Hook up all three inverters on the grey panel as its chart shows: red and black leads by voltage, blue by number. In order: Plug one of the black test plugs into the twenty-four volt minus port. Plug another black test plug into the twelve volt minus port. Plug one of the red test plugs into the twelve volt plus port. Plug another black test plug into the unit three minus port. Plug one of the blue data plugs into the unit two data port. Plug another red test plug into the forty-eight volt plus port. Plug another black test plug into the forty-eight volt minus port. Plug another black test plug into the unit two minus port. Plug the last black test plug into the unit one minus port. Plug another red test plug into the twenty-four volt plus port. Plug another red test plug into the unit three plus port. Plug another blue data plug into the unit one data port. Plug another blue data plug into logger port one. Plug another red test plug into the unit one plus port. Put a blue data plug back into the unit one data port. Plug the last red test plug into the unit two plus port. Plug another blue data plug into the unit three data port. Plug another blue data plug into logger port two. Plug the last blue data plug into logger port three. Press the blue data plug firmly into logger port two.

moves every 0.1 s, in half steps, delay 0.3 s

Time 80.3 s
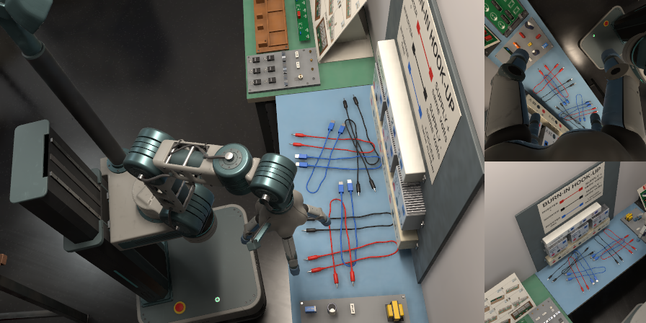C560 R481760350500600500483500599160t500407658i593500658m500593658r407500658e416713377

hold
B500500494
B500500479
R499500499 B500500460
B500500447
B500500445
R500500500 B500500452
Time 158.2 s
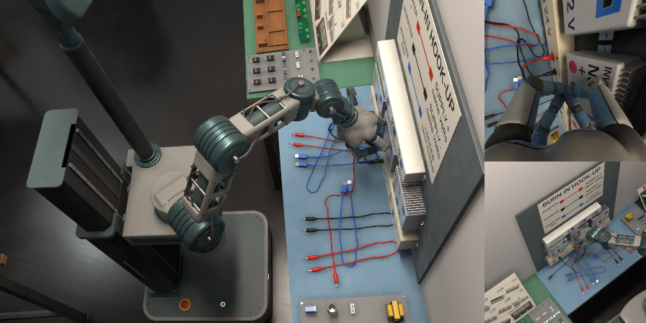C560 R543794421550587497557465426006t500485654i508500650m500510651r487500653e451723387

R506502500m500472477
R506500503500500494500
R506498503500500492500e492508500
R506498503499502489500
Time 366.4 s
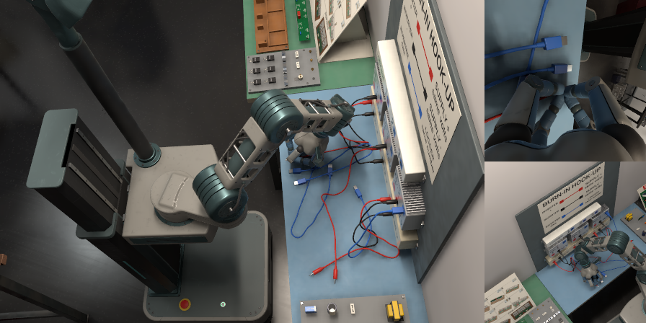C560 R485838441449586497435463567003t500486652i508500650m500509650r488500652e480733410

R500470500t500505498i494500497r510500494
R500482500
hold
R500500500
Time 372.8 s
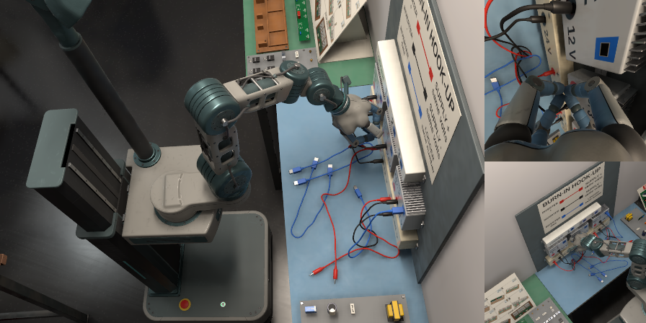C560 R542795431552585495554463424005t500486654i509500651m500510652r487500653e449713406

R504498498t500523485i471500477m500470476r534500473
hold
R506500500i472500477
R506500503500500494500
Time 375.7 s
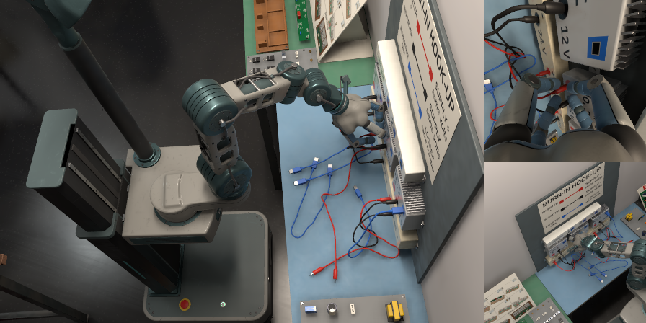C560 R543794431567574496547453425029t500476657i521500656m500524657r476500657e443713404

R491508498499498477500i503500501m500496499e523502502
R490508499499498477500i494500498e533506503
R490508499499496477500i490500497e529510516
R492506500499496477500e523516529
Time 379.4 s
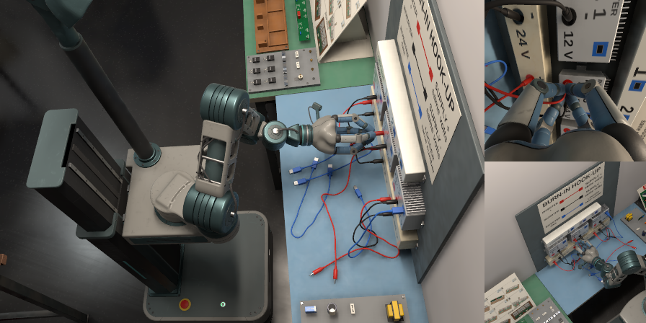C560 R539798431598517503514430430008t500486655i513500656m500513656r488500656e450731418

R470484500492496515500t500498500m500504500r496500500
R462484506482494511500
R449482505475492512500t500499500i501500500e464476454
R438484506464486519500m500501500
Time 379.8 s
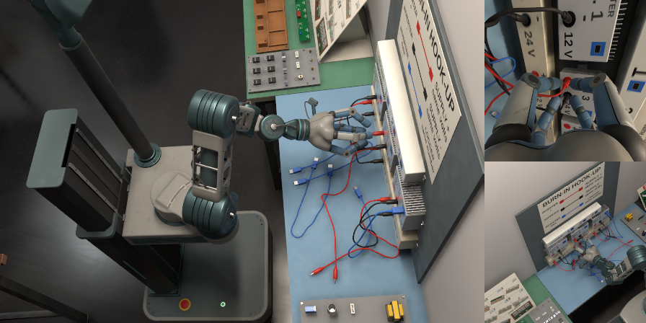C560 R534795431595531503525432431033t500474658i526500658m500526658r472500657e444721405

R434492507453480525500
R440506513443470532500
R447520514437462537500
R452530511434454540500
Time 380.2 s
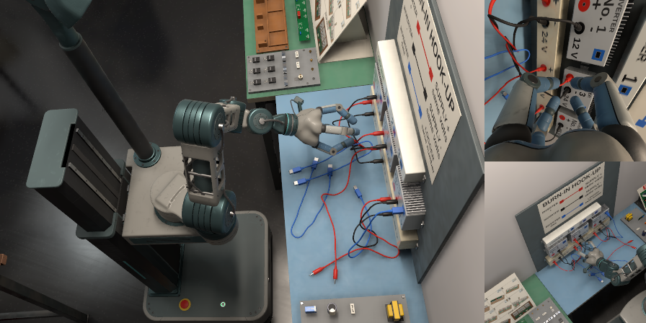C560 R524792432592540503535424445035t500473658i527500658m500527657r473500657e439717397

R455538513434446543500
R455540513438440544500
R454540512444434544500
R454540509450430543500
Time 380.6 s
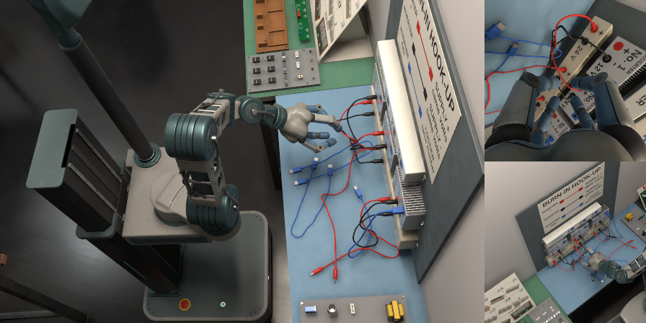C560 R511797435576565503565424501035t500473658i527500658m500527657r473500657e437713386

R458540508454426545500
R464538507461424543500
R471538506467420543500
R475536501474418544500
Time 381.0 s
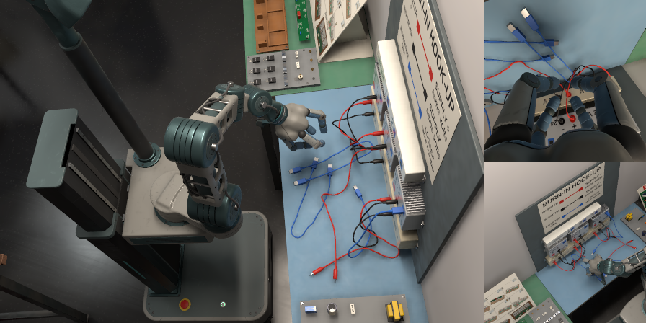C560 R502805437554584503571453553035t500473658i527500658m500527657r473500657e437713384

R477536501481416545500
R482536499489416544500
R483534498495414544500
R486534498502414542500
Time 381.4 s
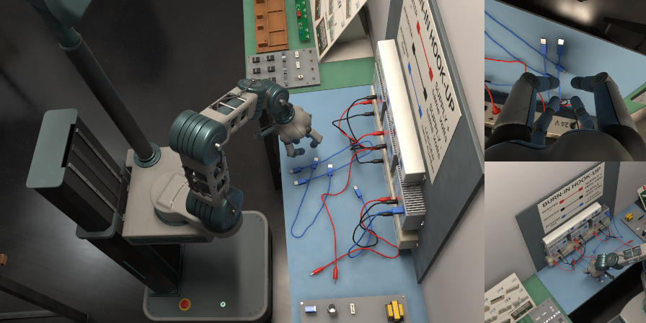C560 R493814438520598502529492595035t500473658i527500658m500527657r473500657e443714389

R487532496508418542500
R490528496513428539500
R493524496514440532500
R494518497512458522500
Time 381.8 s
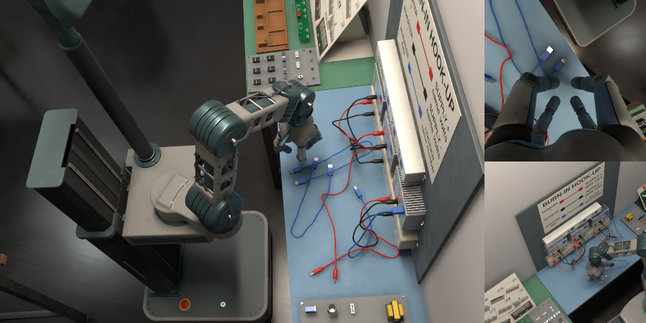C560 R488821438487599502469495595035t500473658i527500658m500527657r473500657e456718396

R496512499511474515500
R499506499506488508500
hold
hold
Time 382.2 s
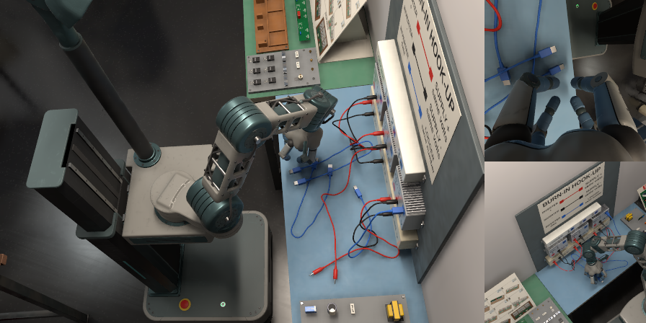C560 R486826437466594501438477576035t500473658i527500658m500527657r473500657e466723399

hold
hold
R498516487500484500500e500510497
R496532475499468499500
R497546468499460499500
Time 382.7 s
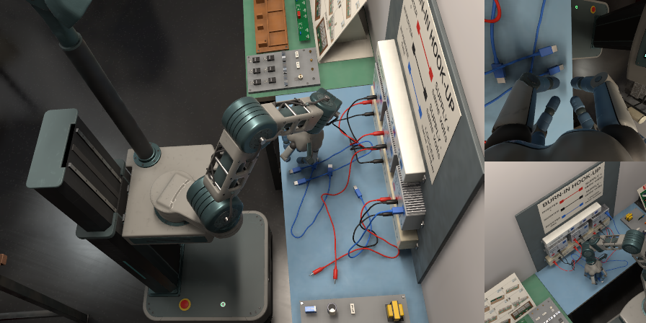C560 R486826437464593501437475573035t500473658i527500658m500527657r473500657e466723399

R499550472500462500500
R499544480500476500500
R500532492
R500518500
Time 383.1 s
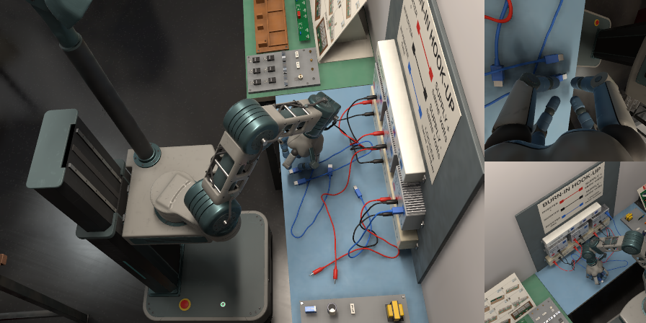C560 R486832433465593495424475560035t500473658i527500658m500527657r473500657e467726400

Rt500499500i499500499
Rt500506498i487500495m500488496r510500497
Rt500514494i475500488m500476489r521500490
Rt500520489i467500480m500467480r531500482
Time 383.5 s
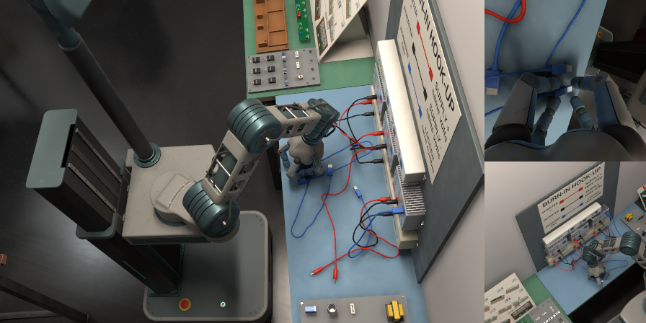C560 R486838430466594491418475552033t500475656i527500658m500527657r475500656e468728401

Rt500518490r528500482
R497506500t500523486i477500483m500477482r535500475
Ri476500482m500476482r535500474
R497508500t500523486i476500482r536500474
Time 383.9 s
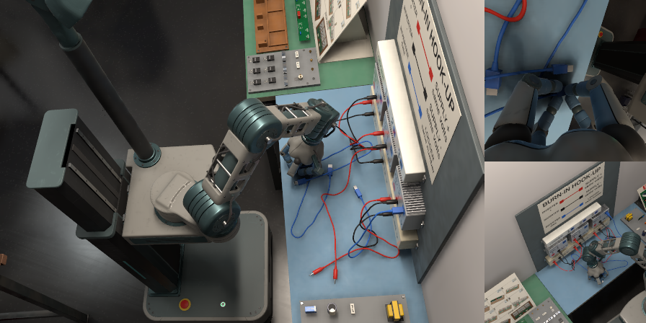C560 R486838430466594491418475552011t500480654i510500650m500510650r480500654e469729402

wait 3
R499506499
R497502500
R497498500
R497492500
